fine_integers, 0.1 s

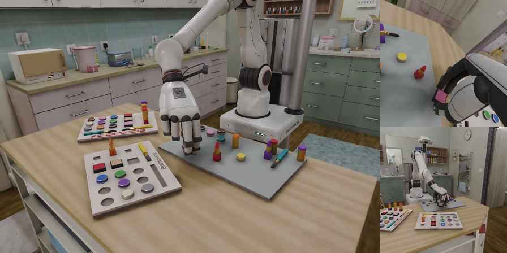R 613 70 57, -1 0 -100, 60 80 -1, 30, tips 21 41 176, 33 91 178, 8 91 177, -14 58 82, -30 59 74. Base. Camera 1120 524 421, -69 -60 -40, -65 76 -3
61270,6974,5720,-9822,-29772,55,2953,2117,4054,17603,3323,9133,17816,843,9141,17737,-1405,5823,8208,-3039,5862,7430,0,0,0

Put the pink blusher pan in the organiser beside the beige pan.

65222,3149,5597,-8879,-30065,68,1465,2211,5114,17352,3246,8545,17677,864,8723,17592,-1479,5902,7985,-3010,5910,7271,-3,0,0
